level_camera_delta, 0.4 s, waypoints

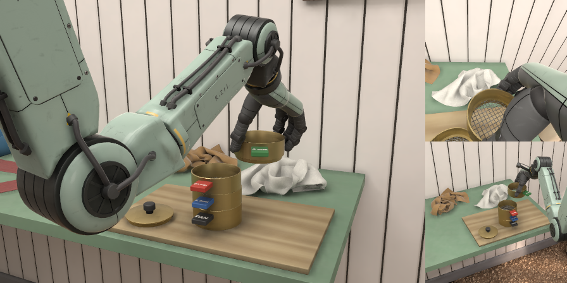R 89 211 822, -25 91 34, 81 1 59, 97, tips 20 0 149, 27 116 149, 5 117 150, -16 111 146. Camera 397, -1 25 97, 100 2 0

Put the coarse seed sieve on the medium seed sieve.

R435504499500530500485t501519501i500486501m500495500r500500500
